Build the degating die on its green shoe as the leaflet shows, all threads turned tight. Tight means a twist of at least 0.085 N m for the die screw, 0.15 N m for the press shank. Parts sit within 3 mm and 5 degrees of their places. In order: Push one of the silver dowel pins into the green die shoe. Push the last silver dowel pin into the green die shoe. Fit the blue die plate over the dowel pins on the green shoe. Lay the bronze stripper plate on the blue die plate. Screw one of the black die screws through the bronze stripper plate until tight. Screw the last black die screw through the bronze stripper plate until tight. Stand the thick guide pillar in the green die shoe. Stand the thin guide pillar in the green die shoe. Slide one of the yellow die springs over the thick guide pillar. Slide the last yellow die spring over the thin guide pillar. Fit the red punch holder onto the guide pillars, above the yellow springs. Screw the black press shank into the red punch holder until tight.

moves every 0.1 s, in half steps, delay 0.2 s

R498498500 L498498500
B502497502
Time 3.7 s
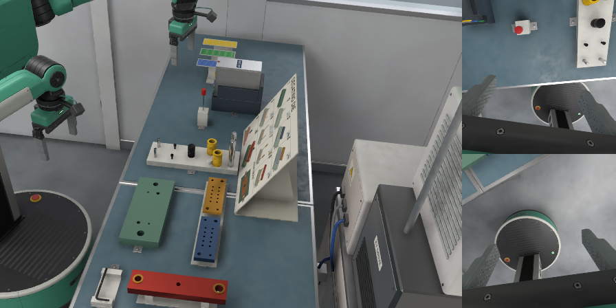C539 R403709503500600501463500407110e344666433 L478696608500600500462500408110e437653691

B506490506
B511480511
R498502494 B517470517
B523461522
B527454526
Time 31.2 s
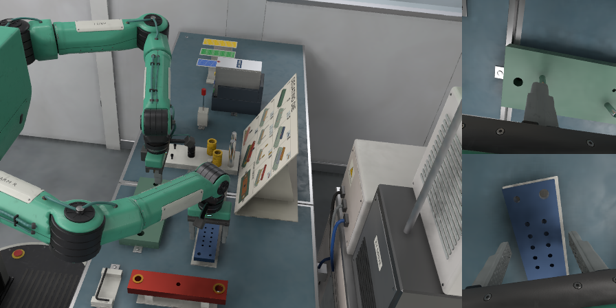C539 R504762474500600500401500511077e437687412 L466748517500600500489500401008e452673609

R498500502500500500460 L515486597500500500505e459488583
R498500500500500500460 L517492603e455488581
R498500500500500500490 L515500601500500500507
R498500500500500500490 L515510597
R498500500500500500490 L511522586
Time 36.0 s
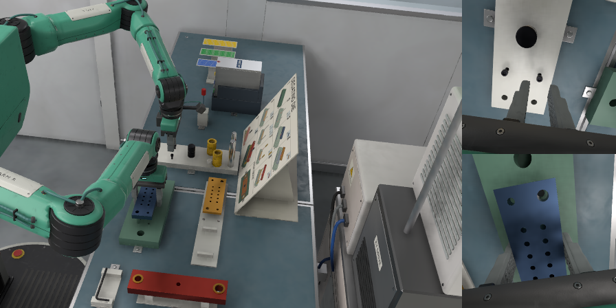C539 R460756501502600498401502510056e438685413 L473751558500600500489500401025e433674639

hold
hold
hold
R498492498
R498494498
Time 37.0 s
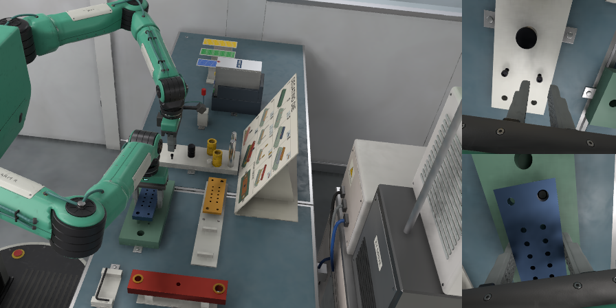C539 R460758500500600498401500511056e438686413 L473751558500600500489500401025e433673639

hold
hold
R498494498500500500508
hold
hold
hold
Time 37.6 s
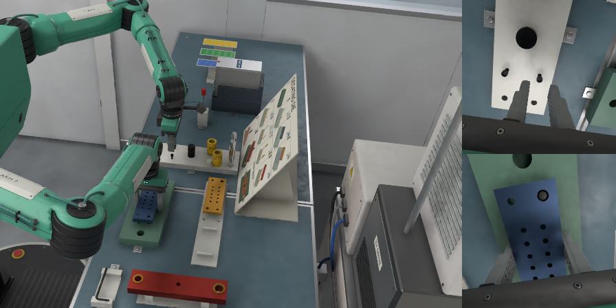C539 R460760500500600498401500511056e437687413 L473751558500600500489500401025e433673639

R498498498
R498494498
R498498498
R498494498
R498494498500500500500
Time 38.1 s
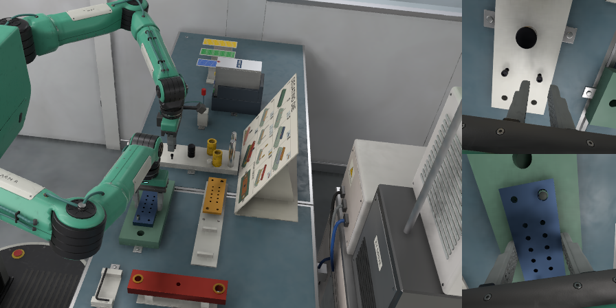C539 R460760500499600498401500511056e437687413 L473751558500600500489500401025e433673639

hold
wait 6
R498494498500500500514
R498498498
hold
hold
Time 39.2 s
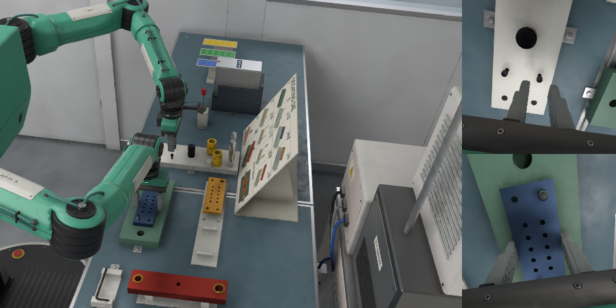C539 R460759500499600498401499511064e437687413 L473751558500600500489500401025e433673639

hold
R498486500
R498466500500500498500
R504456502
R512462504
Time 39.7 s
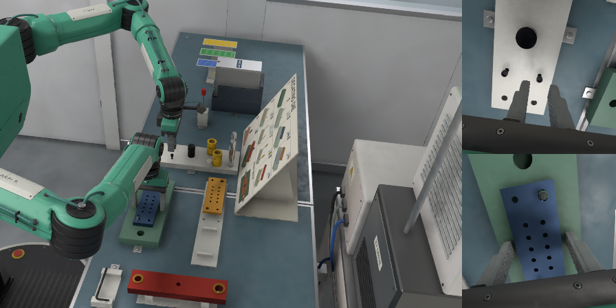C539 R460758500499600498401499511070e438685413 L473751558500600500489500401025e433674639

R530472509502500500500
R549476516502500500503
R571482522
R587488529
R595494529
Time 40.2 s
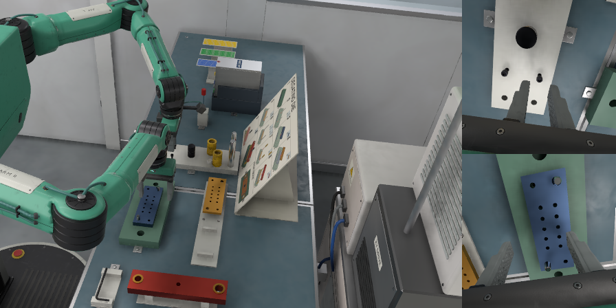C539 R469749503499600499401500511073e440682418 L473751558500600500489500401025e433674639

R599500531
R597506531
R595510529500500496503
R585516525
R567522520
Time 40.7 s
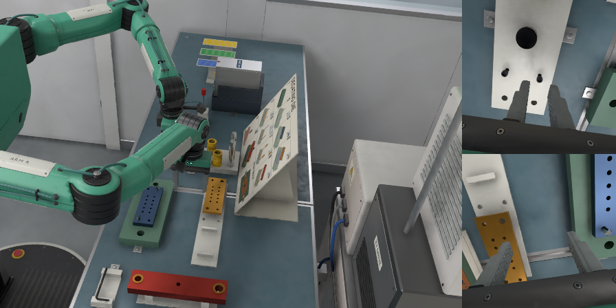C539 R495750512499600499401499511074e444683438 L473751558500600500489500401025e433673639

R544526513502500498500
R524528507
R510522500
hold
hold
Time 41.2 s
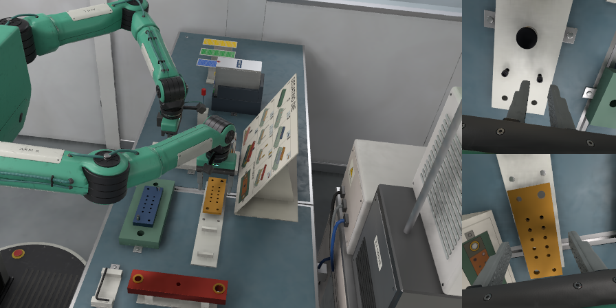C539 R508756517499600500401499511076e444686451 L473751558500600500489500401025e433673639

R496500500
R496510502
R494520504
R494522504500498498500
R496518502
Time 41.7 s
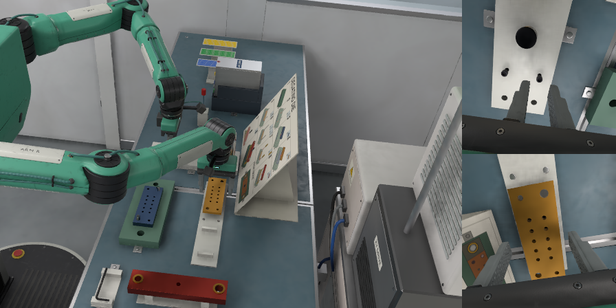C539 R509759517500600500401500511076e444688452 L473751558500600500489500401025e433673639

R496508500
hold
R498498498
R498498498500500500460
R496498498500500500460 L498498498
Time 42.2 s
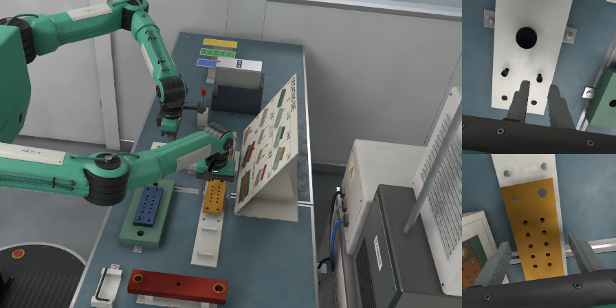C539 R508762518501600500401501510076e443690452 L473751558500600500489500401025e433673639

R496498498500500500460
R498498498500500500460
R498498498500500500490
R498498498500500500490
R498498498500500500490
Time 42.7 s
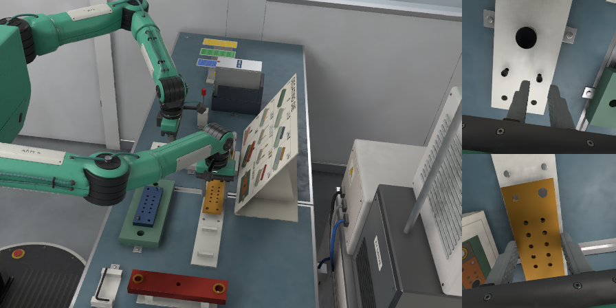C539 R508762518500600500401500510056e443690453 L473751558500600500489500401025e433674639

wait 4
R498474498
R498448498
R498422500
R492412498
R480424493502502500500
R462446485
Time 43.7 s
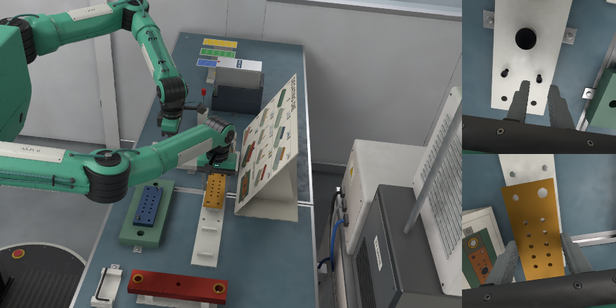C539 R508752518500600500401500510056e445683450 L473751558500600500489500401025e433673639

R437466476
R415474469
R399486465
R393494462
R393500462
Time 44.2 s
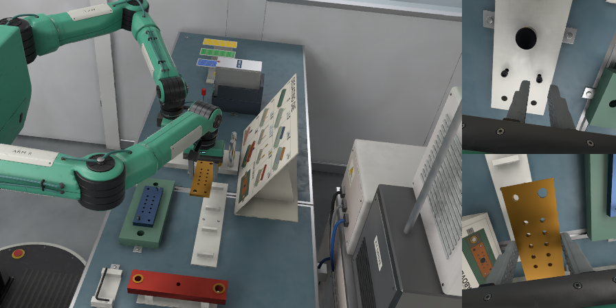C539 R496741513501600500401501511056e444678436 L473751558500600500489500401025e433673639

R395506464
R401514467
R411522469
R435530476
R462532485
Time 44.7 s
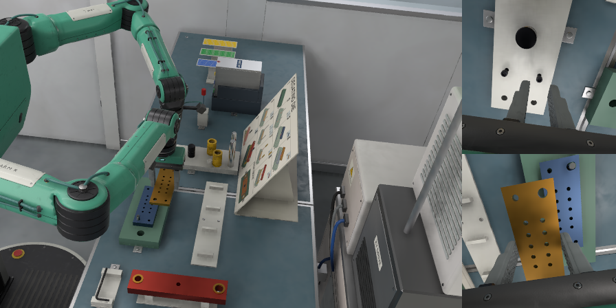C539 R470742504501600500401501511056e439679416 L473751558500600500489500401025e433674639

R482518495
R492504500
hold
hold
R498506498
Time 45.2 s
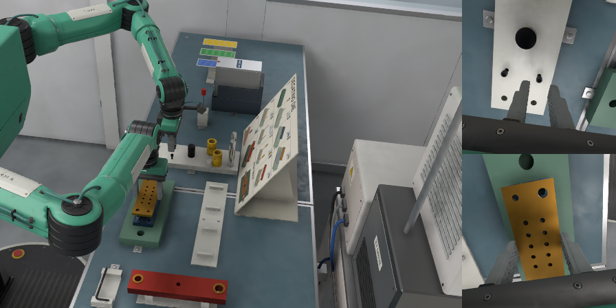C539 R460749500500600500401501511056e437682411 L473751558500600500489500401025e433674639

R498518498498498498500
R498522498
R498518498
R496518498
R498518498
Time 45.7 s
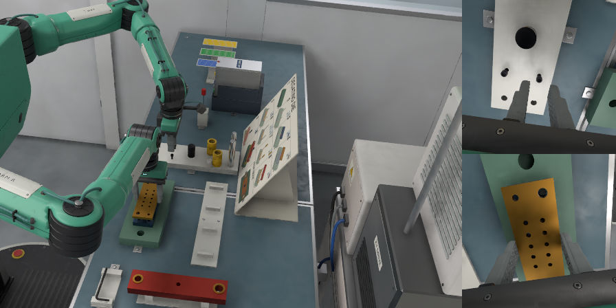C539 R460753500501600499401501510056e437685412 L473751558500600500489500401025e433674639

hold
R498500498
hold
hold
R498496498
hold
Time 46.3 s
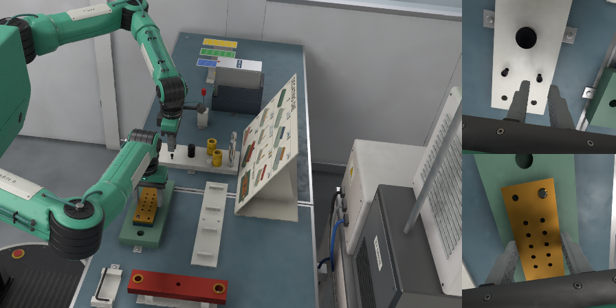C539 R460756500501600499401501510056e437686412 L473751558500600500489500401025e433674639

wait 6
R498498498500500500514
hold
hold
hold
R498496500 L498504498
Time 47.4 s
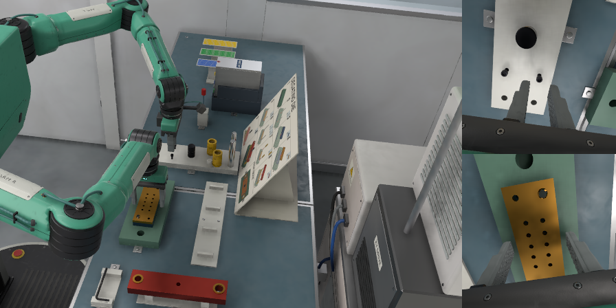C539 R460756500501600499401501510070e437686412 L473751558500600500489500401025e433674639

R498484500 L498522498
R498472498500496498500 L498540498
R500470494500486500500 L498542498
R500472488500474500500 L498532498
R505472478500466500500 L498516500502500500500
R509468462500462500503 L496504500502500500475
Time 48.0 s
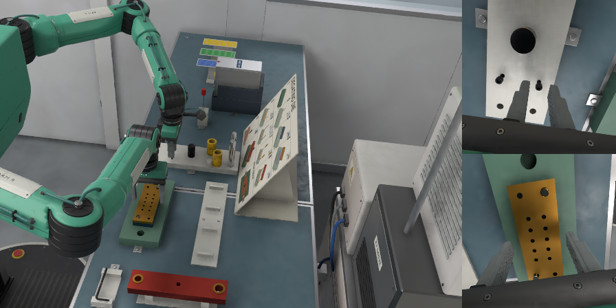C539 R461751500501600499400501503070e437682411 L473759558500600500489500401025e434678638

R520464437500456502500 L498498498
R529460415498450502500
R533462401500452502500
R531468399500458502504
R533472397500456502500
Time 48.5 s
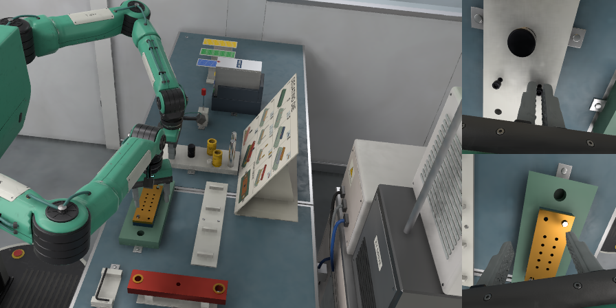C539 R466742485501600499407501464070e431676397 L473761558500600500489500401009e434678638

R533476399498452500500
R533476399498452500500
R533476397498454502500
R533478397500456502500
R533482399500456502504
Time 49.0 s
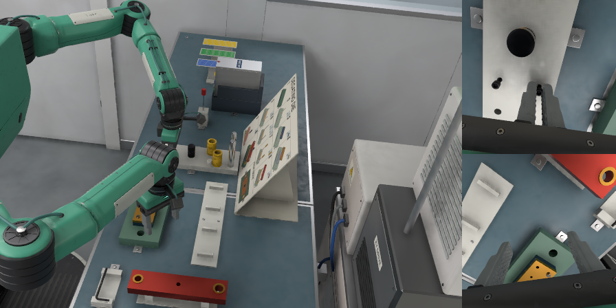C539 R475736460501600500427501432074e422673384 L473761558500600500489500401009e434678638

R531490403498450500500
R527498413498446500500
R518506439498454500500
R511510464500464502500
R505514484500468502500
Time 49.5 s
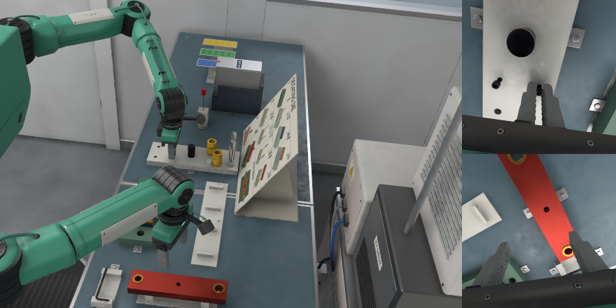C539 R484733434500600500463500407078e413672375 L473761558500600501489501401009e434678638

R500514492498474500500
R498510496498484500500
hold
hold
hold
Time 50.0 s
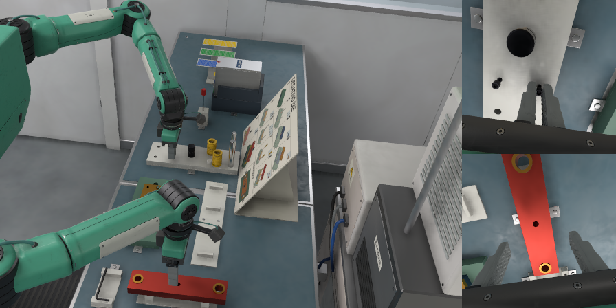C539 R486736429499600500489500401078e412673374 L473761558500600501489501401009e434678638

hold
R498496502
R500496504e508494506
hold
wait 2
L498476500
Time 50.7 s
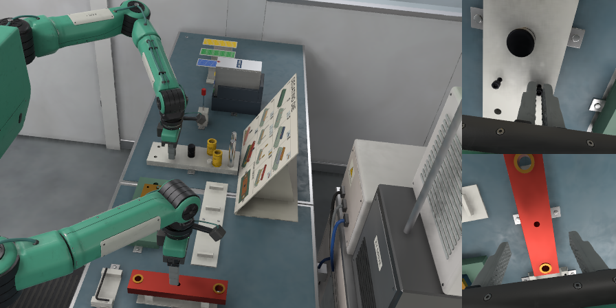C539 R487736430499600500489500401078e412672374 L473761558500600501489501401009e434678638

L498456498
L496454494e502476500
L494462488500498500500
L493468476500490500500
L493470462500482500500
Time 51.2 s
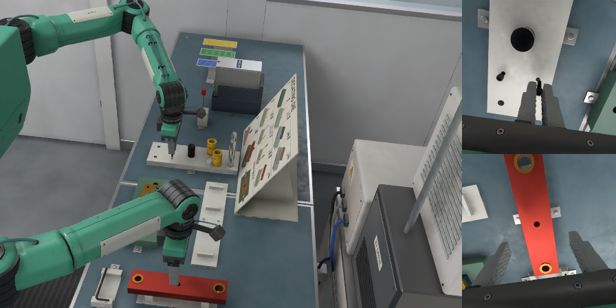C539 R486736430499600500489500401078e412673374 L473754557500600500489500401009e434675638

L490472438500478500500
L487472416500476500500
L483474403500476500500e551494426
L483478399498478500500e547490422
L483482399498478500500
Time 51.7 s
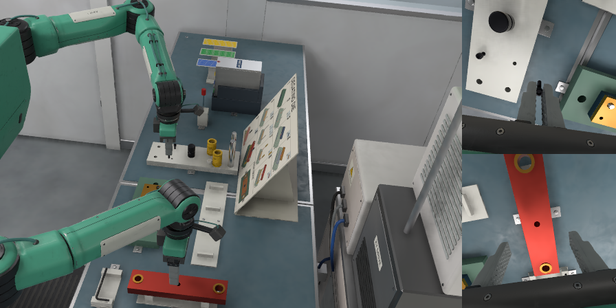C539 R486736430499600500489500401078e412673374 L471747544500600501505501400009e441673630

L483484401500476500500
L483484401500476498500
L483486401498476498500e531500411
L483488399498478498500e527494407
L483490401500480500500
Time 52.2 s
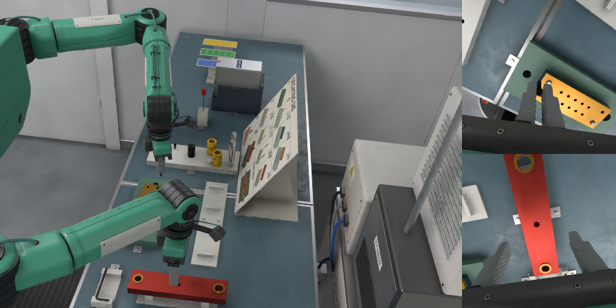C539 R486736429499600500489500401078e412672374 L467742517500600501527501404009e452671607

L483496403500476500500
L485500409498474500500
L486508433498476498500
L491512458498480498500
L495518476
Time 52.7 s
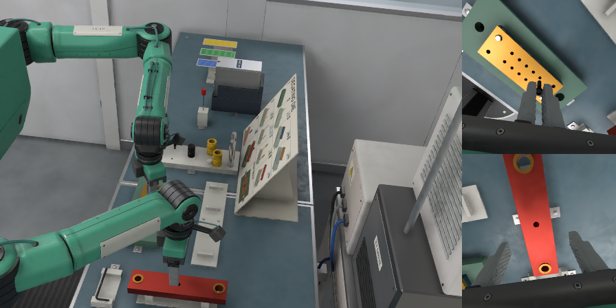C539 R486736429499600500489500401078e412673374 L463741488499600500549501413009e458672579

L496520488500496500500
L496512496
L498502500
hold
hold
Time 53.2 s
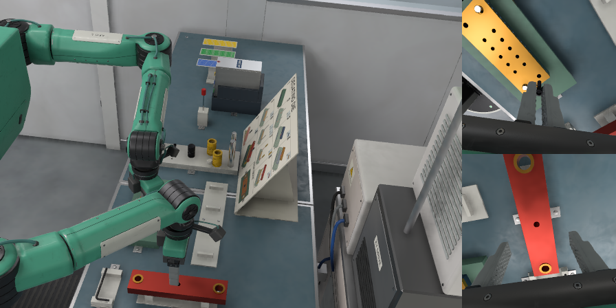C539 R486736429499600500489500401078e412673374 L462745483500600500555500417009e458675575

hold
R498498502
L500498504
hold
L498498504
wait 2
L498512502502500500500
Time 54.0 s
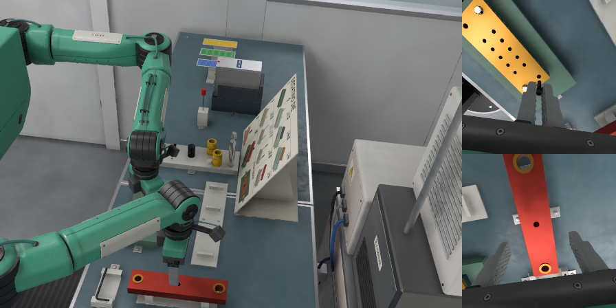C539 R486736429499600500489500401078e412673374 L462745483500600500555500417009e458675575

L498526502e498508490
L498528502502498500500
L498522502
L498514504
hold
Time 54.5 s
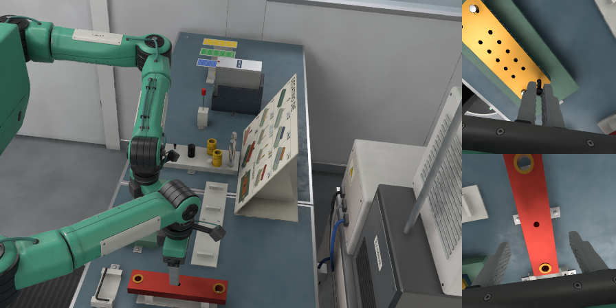C539 R486736429499600500489500401078e412671374 L462751483499600502556502417009e458677573

L498498502
hold
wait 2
R498498502 L498508502
L498516502
L498520502
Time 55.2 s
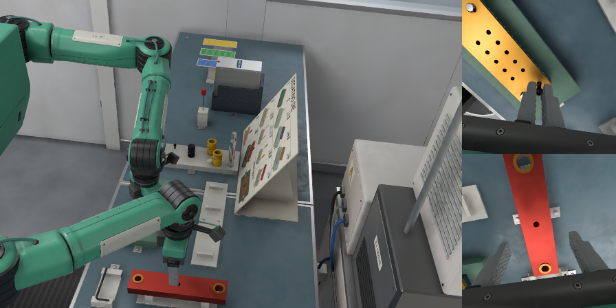C539 R486736429499600500489500401078e412671374 L462752483499600502556502417009e458677574

L500518502
L498510502
L498502502500508500500
L498502502500550500500
L500502502500592500500e500496498
